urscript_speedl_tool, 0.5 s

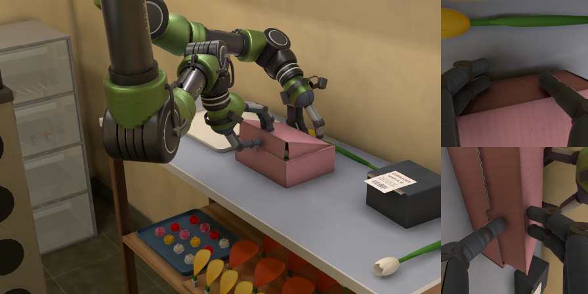R 64 553 1338, 64 63 43, 52 -78 35, 24, tips 0 -20 145, 12 21 147, -12 22 146. L 187 606 1428, 26 96 -14, 40 -23 -89, 55, tips 0 37 145, 12 -35 147, -12 -36 147. Base. Camera 651, -2 40 92, 100 4 0

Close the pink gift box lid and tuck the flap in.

speedl(in_tool([0.000, -0.042, 0.025, 0.30, 0.00, 0.00]), a=5) # right
rq_move(191) # right
set_thumb([0.000, -0.012, 0.002]) # right
set_index([0.000, 0.011, 0.001]) # right
set_middle([0.000, 0.005, 0.002]) # right
speedl(in_tool([0.000, 0.000, 0.000, 0.00, 0.00, 0.00]), a=5) # left
rq_move(143) # left
set_thumb([0.000, 0.000, 0.000]) # left
set_index([0.000, 0.000, 0.000]) # left
set_middle([0.000, 0.000, 0.000]) # left
set_base([0.000, 0.000, 0.000])
